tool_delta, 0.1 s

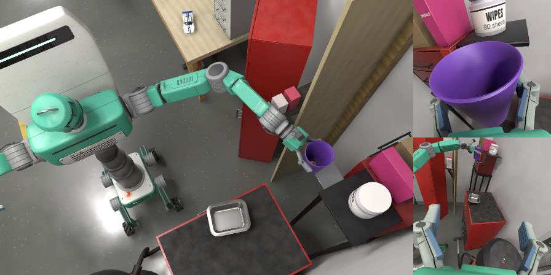R -715 1089 158, 94 31 12, 14 -4 -99, 116. L 336 1183 406, 73 26 -63, -65 0 -76, 91. Base. Camera 2584, -5 92 39, 100 5 0

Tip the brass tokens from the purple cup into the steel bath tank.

R500499499500500500500 L482545475495499502488 B500500500
